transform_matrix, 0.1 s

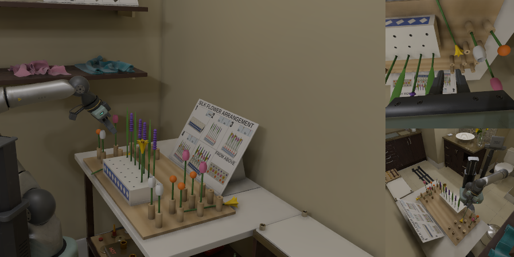R 417 -92 180, 40 -39 -83, 69 72 0, 24. Camera -920 -733 670, 93 21 -31, 24 -97 4
matrix: -0.598 0.695 0.400 0.417 0.575 0.719 -0.390 -0.092 -0.559 -0.003 -0.829 0.180; gripper: 0.024

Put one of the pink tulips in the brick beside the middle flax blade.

matrix: -0.599 0.701 0.387 0.460 0.590 0.713 -0.379 -0.059 -0.541 0.001 -0.841 0.179
